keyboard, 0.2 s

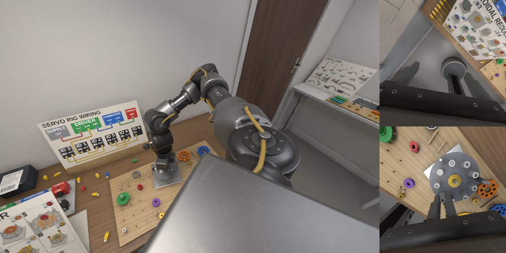R -108 632 401, 0 100 0, 11 0 99, 12. L -588 309 -159, 0 100 0, 50 0 87, 110. Base. Head -60 42. Camera 754, 0 67 74, 100 0 0

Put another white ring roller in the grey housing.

R> f4 x4
